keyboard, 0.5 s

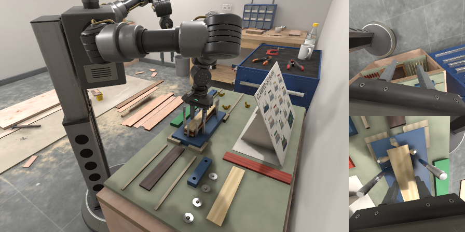R 96 505 761, 0 100 1, -84 -1 54, 44. L -50 385 1224, 0 100 0, 88 0 47, 53. Base. Camera 600, -1 54 84, 100 2 0

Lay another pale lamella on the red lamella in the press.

R> f4 x10
